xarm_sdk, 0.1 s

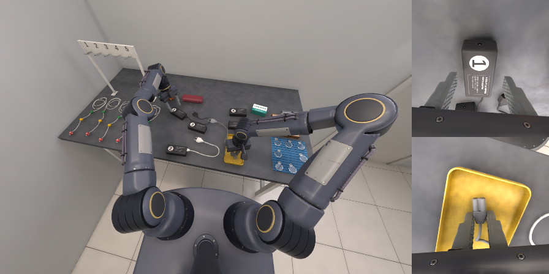R 384 -107 20, 0 1 -100, -25 97 1, 17. L 649 276 60, -17 -29 -94, 85 -52 0, 63. Camera 43 8 689, 54 6 -84, 11 -99 0
right.set_servo_cartesian([383.8, -107.1, 20.3, 179.7, -0.1, -165.2])
right.set_gripper_position(131)
left.set_servo_cartesian([649.3, 275.9, 60.3, 179.7, 19.9, 58.3])
left.set_gripper_position(489)

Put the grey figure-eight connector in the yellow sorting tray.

right.set_servo_cartesian([383.8, -107.5, 18.9, 180.1, -0.2, -165.3])
right.set_gripper_position(247)
left.set_servo_cartesian([649.3, 275.8, 60.1, 179.8, 19.9, 58.3])
